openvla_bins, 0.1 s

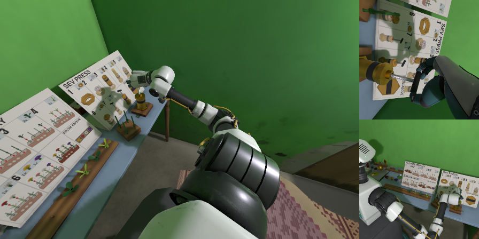R -225 -198 709, -33 -24 91, -94 16 -29, 45, tips 15 18 124, 24 85 126, 6 72 125, -10 43 56, -22 42 51. Base. Head -56 47. Camera 624, 7 -65 -75

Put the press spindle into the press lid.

128 128 128 127 137 139 81 128 128 128 128 128 128 128 128 128 128 128 128 128 128 128 128 128 128 128 128
